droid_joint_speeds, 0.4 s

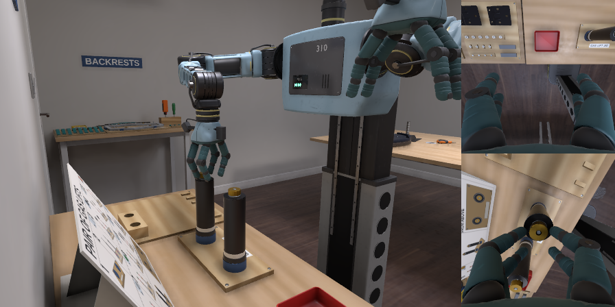R joints 87 29 -100 106 84 -80 -123, 415 -55 201, 0 0 -100, -94 -35 0, 34, tips 18 -25 131, 19 25 131, -19 25 131, -19 -25 131. L joints -38 86 67 126 106 -115 127, 321 372 412, 0 0 -100, 0 -100 0, 112, tips 19 66 131, 19 -66 131, -19 -66 131, -19 66 131. Torso joints 776. Base. Camera 758 632 416, -50 -84 -21, -86 51 0

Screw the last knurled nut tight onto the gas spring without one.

[0.05, 0.06, -0.05, 0.09, 0.01, 0.03, -1.11, 0.70, 0.000, 0.000, 0.000, 0.000, 0.000, 0.000, 0.000, 0.000, 0.000, 0.000, 0.000, 0.000, 0.01, 0.01, 0.00, -0.01, 0.01, -0.01, 0.00, 0.00, 0.000, 0.000, 0.000, 0.000, 0.000, 0.000, 0.000, 0.000, 0.000, 0.000, 0.000, 0.000, -0.004, 0.000, 0.000, 0.000]
